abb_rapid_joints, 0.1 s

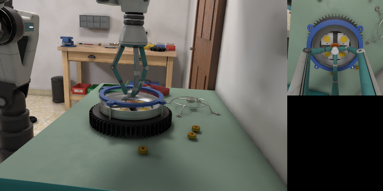R joints 121 52 -101 119 106 -90 76, 537 -208 97, 0 0 -100, 98 -18 0, 21, tips 0 -17 198, 14 9 198, -15 9 199. Torso joints 255. Base. Camera 612 -910 294, -5 96 -28, 100 7 4
MoveAbsJ [120.6,52.4,-100.7,119.4,106.1,-90.3,76.0], vmax, fine, tool0;
g_MoveTo 21.3;
Set_thumb [0.0,-17.4,197.9];
Set_index [14.2,8.7,198.3];
Set_middle [-14.6,8.9,198.6];
Set_torso [255.0];
Set_base [0.0,0.0,0.0];

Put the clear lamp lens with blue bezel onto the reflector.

MoveAbsJ [120.1,52.5,-100.8,119.6,105.6,-90.0,76.0], vmax, fine, tool0;
g_MoveTo 6.4;
Set_thumb [0.0,5.6,189.0];
Set_index [-16.8,-9.9,182.4];
Set_middle [17.4,-11.0,182.7];
Set_base [0.1,0.0,0.0];
